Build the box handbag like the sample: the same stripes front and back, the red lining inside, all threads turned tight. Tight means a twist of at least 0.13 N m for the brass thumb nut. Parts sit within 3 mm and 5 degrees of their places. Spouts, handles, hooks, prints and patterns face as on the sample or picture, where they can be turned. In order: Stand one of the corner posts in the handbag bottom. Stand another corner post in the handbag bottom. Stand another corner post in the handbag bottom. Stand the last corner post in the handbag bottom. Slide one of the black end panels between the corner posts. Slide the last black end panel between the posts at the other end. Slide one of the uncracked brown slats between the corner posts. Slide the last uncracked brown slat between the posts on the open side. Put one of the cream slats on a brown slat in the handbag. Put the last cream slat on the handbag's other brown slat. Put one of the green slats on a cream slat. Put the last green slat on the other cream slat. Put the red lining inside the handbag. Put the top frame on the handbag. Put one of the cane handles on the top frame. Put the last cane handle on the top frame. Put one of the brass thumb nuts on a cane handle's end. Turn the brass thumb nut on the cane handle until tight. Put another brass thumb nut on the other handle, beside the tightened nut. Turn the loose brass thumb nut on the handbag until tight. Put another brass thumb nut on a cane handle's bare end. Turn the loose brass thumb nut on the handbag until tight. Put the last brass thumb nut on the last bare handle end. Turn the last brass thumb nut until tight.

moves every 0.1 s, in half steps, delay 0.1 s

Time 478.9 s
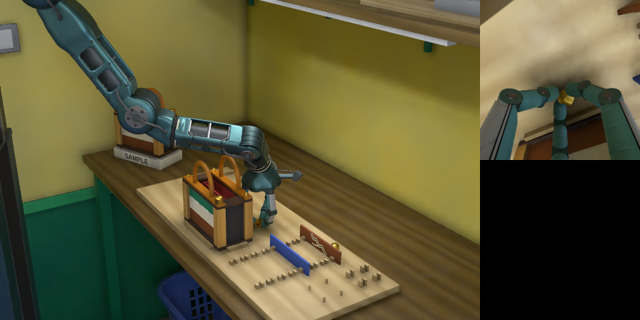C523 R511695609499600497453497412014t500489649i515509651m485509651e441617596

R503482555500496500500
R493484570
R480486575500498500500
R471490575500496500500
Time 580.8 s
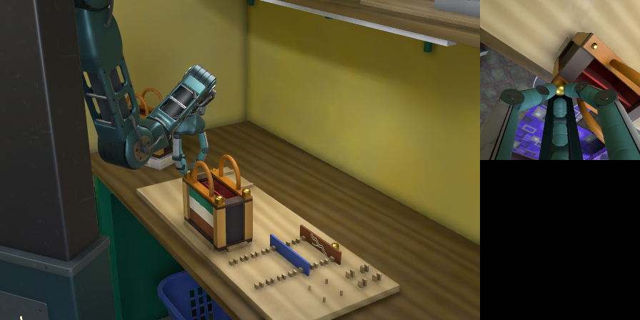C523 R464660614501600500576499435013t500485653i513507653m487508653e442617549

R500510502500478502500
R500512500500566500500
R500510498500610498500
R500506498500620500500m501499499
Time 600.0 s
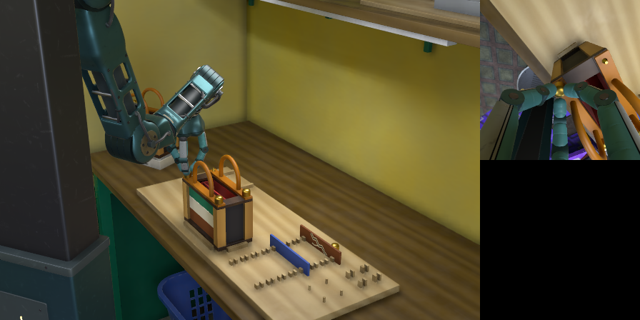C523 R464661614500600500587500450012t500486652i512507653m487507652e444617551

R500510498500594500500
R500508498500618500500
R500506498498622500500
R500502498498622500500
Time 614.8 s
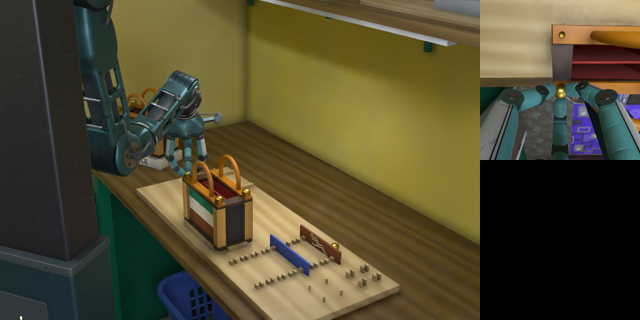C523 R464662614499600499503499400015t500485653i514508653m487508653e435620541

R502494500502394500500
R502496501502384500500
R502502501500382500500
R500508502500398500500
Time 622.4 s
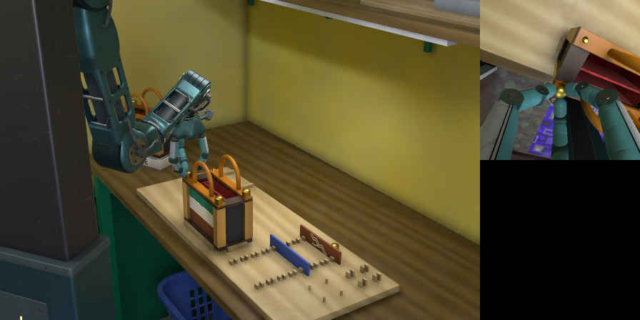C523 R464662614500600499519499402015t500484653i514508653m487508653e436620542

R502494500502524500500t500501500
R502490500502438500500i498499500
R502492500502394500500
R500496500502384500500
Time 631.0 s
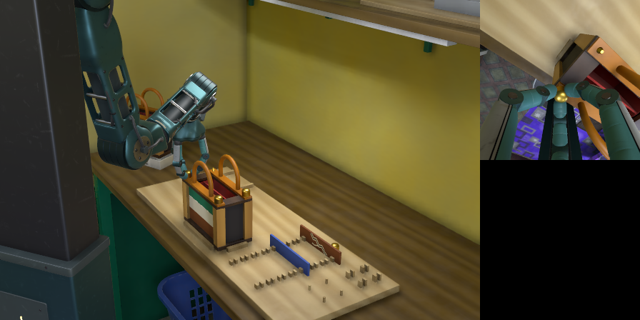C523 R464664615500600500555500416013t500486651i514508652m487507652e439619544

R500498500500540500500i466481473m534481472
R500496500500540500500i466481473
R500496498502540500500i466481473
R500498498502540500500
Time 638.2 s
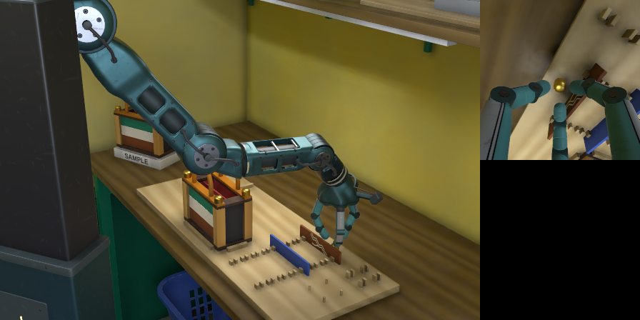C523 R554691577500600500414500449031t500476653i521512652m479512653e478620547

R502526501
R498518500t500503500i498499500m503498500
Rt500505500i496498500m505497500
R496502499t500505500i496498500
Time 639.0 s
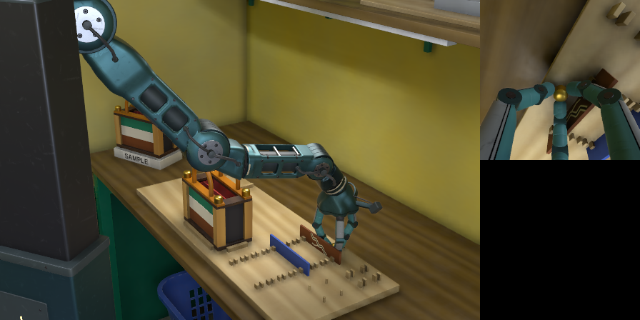C523 R554696577500600500414500449018t500484653i516509653m486508653e479620547

Rt500504498i495497497m506497497
Rt500507496i491495495m509495494
Rt500509496i488493494m512493493
hold
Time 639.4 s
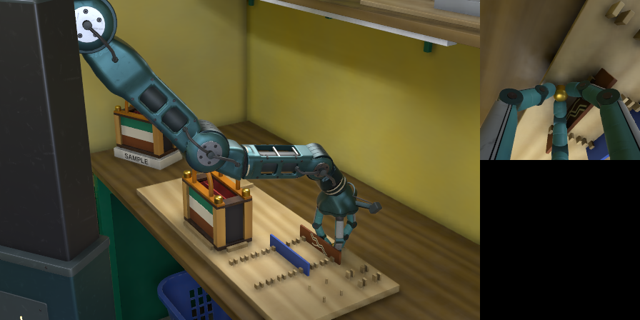C523 R554696577500600500414500449015t500485652i515509652m487508652e479620547

hold
R500490500e500490500
R500474500e500474500
R500458500e500462500
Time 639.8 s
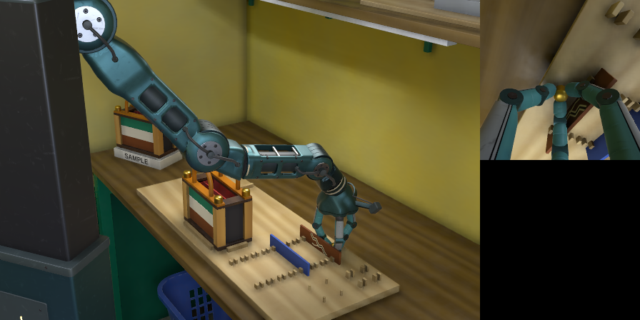C523 R554694577500600500414500449014t500485652i515508652m487507652e479617547

R500448500e498460499
R500450500e498460499
R500456500e500460500
R500460500e500460500
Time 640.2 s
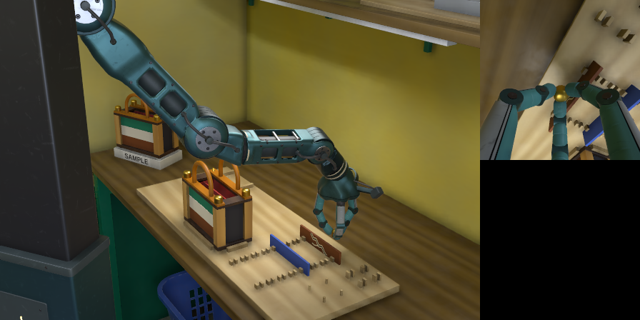C523 R554684577500600500414500449014t500485652i515508652m487507652e478609547

R500468500e502458501
R500482500e504464501
hold
hold
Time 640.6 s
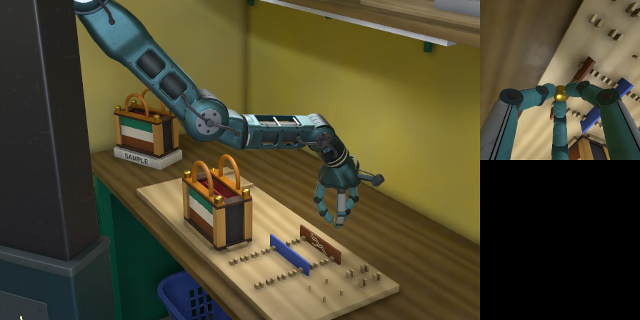C523 R554678577500600500414500449014t500485652i515508652m487507652e479602547

hold
hold
R493486504500496500500
R485470508500490500500
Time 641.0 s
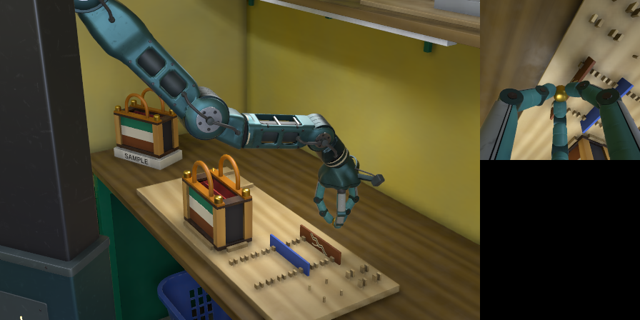C523 R554678577500600500414500448014t500485652i515508652m487507652e478603547

R469448518500478500500
R454428530500468500500
R443420537500460500500
R437420538500456500500i489493494
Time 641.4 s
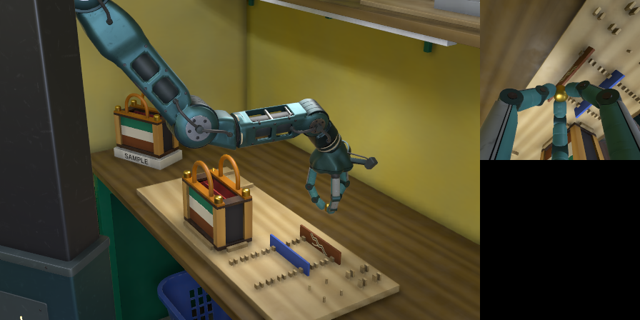C523 R546666582501600500425501434014t500485652i515508652m487507652e470608546

R437422538500454502500i489493494
R438422540499454502500i489493494
R434426543499450502500i489493494m510495494
R431436544499446502500
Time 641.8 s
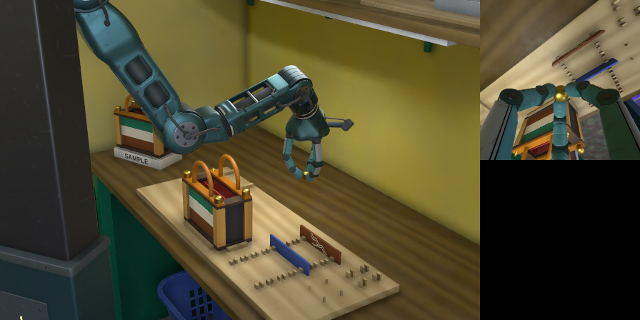C523 R533649590501600500451501413014t500485652i514508652m487507652e466610548

R423458548500442502500
R417480554500436502500
R415494554500434502500
R417498554500434502500
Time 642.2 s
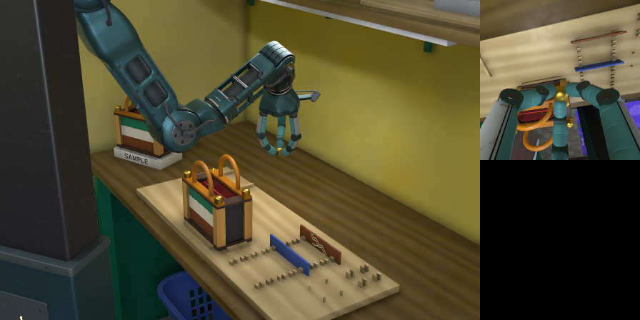C523 R516642601501600500494500400014t500485652i514508652m487507652e463610551

R418500553500434502500
R418502553500434502500
R420512553500434500500
R420526551500434500500i489493494m510495495
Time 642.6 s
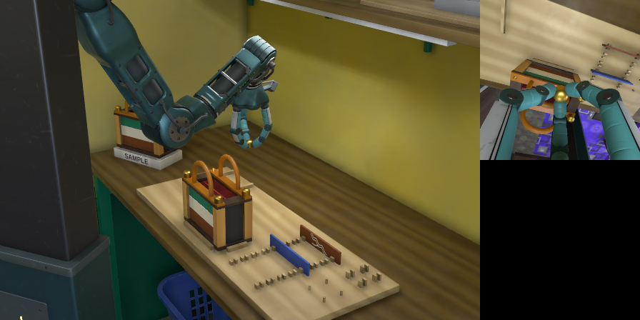C523 R498642612501600500542500409014t500485652i514508652m487507652e459610557

R423544548500438502500
R432556542500446502500
R450560531500460502500
R470556520500476500500
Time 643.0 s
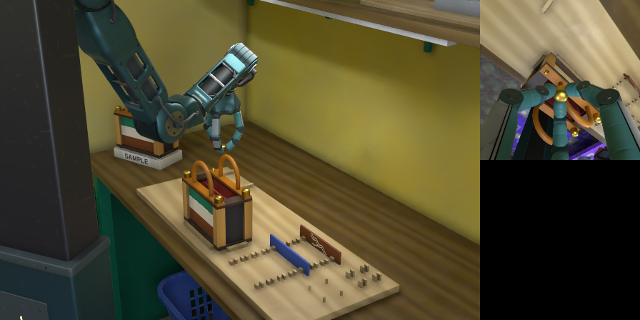C523 R483652622500600500576500435014t500485652i514508652m487507652e455610561

R486542510500488500500
R496522501
R500508498
hold
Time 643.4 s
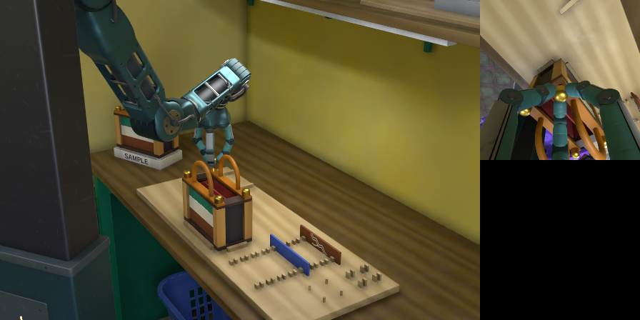C523 R480660624500600500581500442014t500485652i514508652m487507652e454610562

hold
Ri489493494m510495496
hold
R500504502
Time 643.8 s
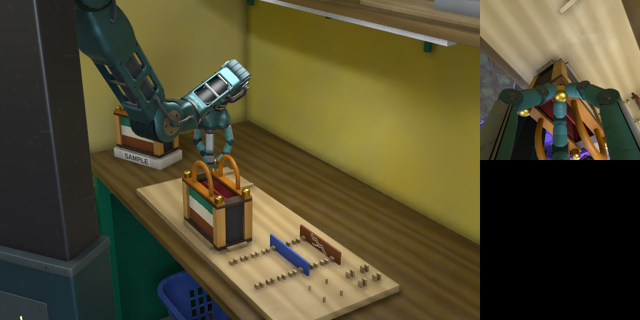C523 R480660624500600500581500442014t500485652i514508652m487507652e454610562

R500506502
R500508502
R500508500
R500508500
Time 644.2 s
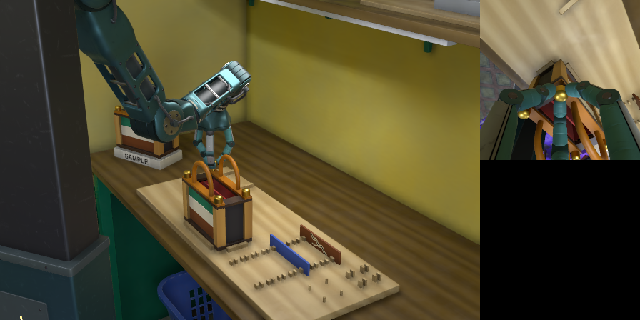C523 R480662624500600500581500442014t500485652i514508652m487507653e454610562

R500508500
R500508500
R500500500
hold
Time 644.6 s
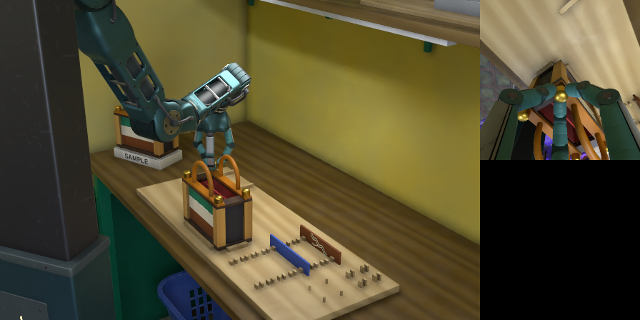C523 R480662624500600500581500442014t500485652i514508652m487507652e454610562

hold
hold
hold
hold
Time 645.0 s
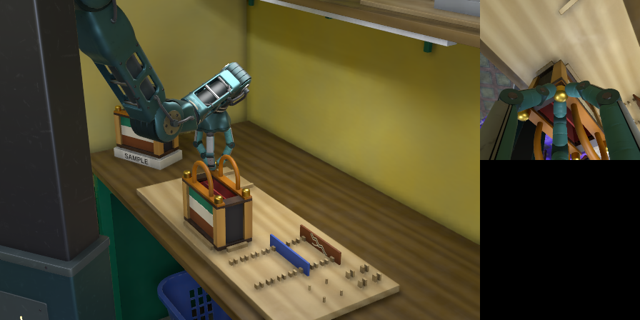C523 R480662624500600500581500442014t500485652i514508652m487507652e454610562

R500498500
R500494500
R500492500i490493494m510495494
R500492500i490493494m511495494
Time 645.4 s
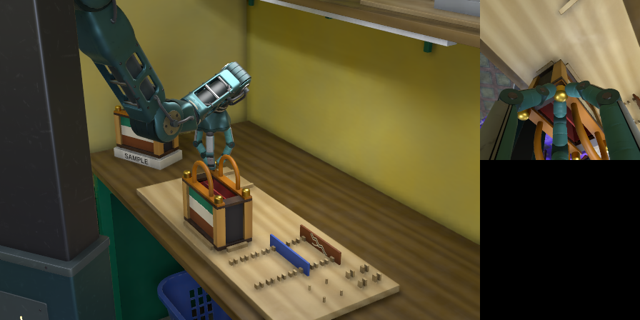C523 R480661624500600500581500442014t500485652i514508652m487507653e454610562

R498494499500500502500i490493494m510495495
Ri489493494m510496495
Ri489493494m510496495
R500500498i489493494m510496495
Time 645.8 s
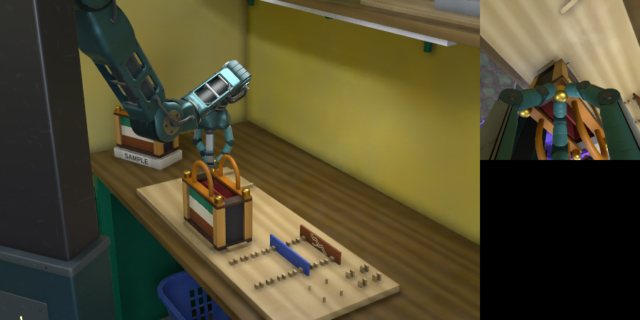C523 R480660624499600500581501442014t500485652i514508652m487507652e454610562

Ri490493494m510496495
Ri490493494m510496495
Ri489493494m510496495
Ri489493494m510496495
Ri490493494m510496495
R500502500i490493495m510496495
R500506500i490493494m510496495
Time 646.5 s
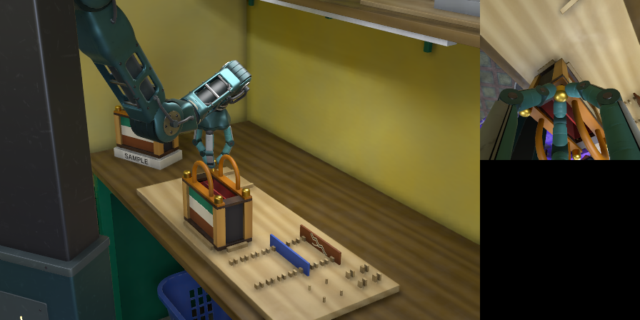C523 R480661624499600500581501442014t500485652i514508652m487507652e454610561

R500510500i490493494m510496495
R500510500i489493494m510496495
R500508500i490493495m510496495
R500508500i490493495m510496495
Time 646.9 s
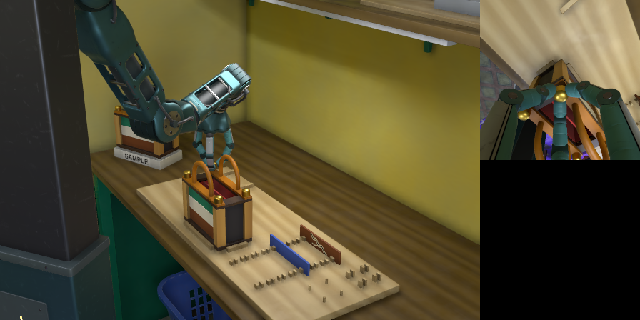C523 R480663624499600500581501442014t500485652i514508652m487507652e454610561

Ri489493494m510496495
Ri489492494m510496495
Ri489492494m510496495
Ri489492494m510496495
R500500502500504500500i489492494m510496495
R500500502500528500500i489492494m510496495
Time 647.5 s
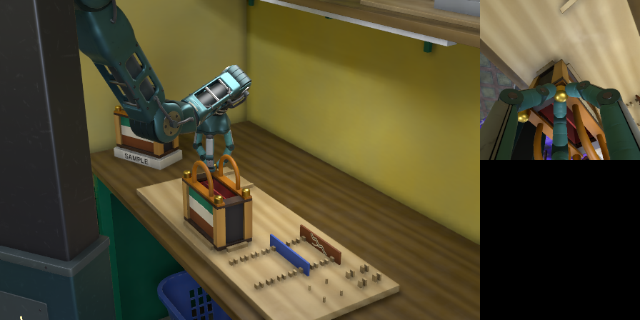C523 R480663624499600500581501441014t500485652i514508652m487507652e454610561

R500500500500554500500i489493494m511496495
R500500500500574498500i489493494m511496495
R500500500500586498500i489493494m511496495
R500500500500584500500i489493494m510496495
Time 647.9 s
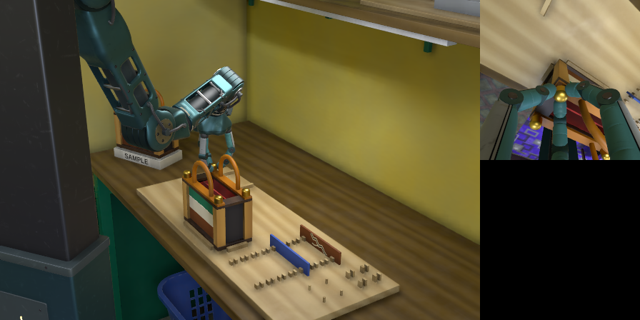C523 R480663624500600500542500409014t500485652i514508652m487507652e448614555

R500500500500572500500i490493494m510496495
R500500500500544500500i490493494m510496495
Ri490493494m510496495
Ri489492494m510496495
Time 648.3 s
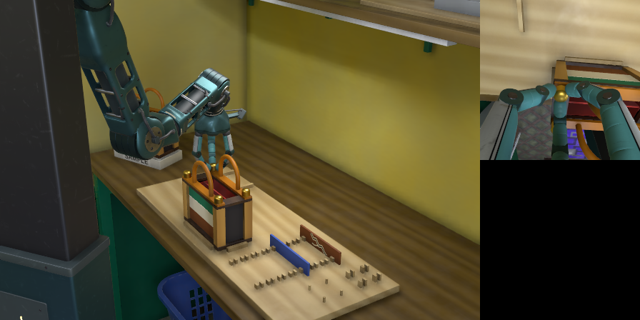C523 R480663624499600500508500400014t500485652i515508652m487507652e445616552

Ri489493494m510496495
R500500500500500500500t500506497i492494496m508497497
Rt500502499i497498499m503499499
Rt500499500i501500500m499500500
Rt500499500i501501500m499501500
Rt500498500i501501500m498501500
Rt500498500i502501500m498501500
Rt500498500
Rt500498500m498501500
Rt500498500i499500500
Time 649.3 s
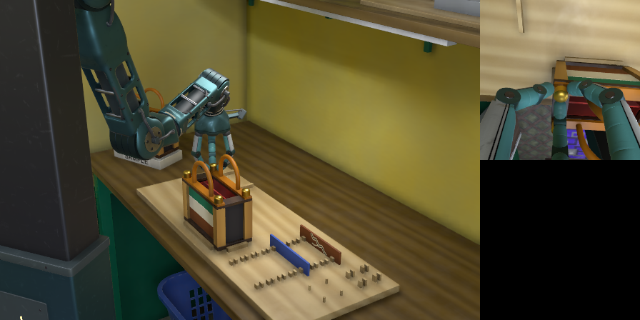C523 R480663624499600500508500400023t500480652i517510652m483510653e445616552

Ri499500500
hold
Ri501500500
hold
R500498500500496500500m499500500
R500488500500470500500
R502478500500442500500t500502500i498499500m503498500
R502482500500430500500t500504500i496498500m505497500
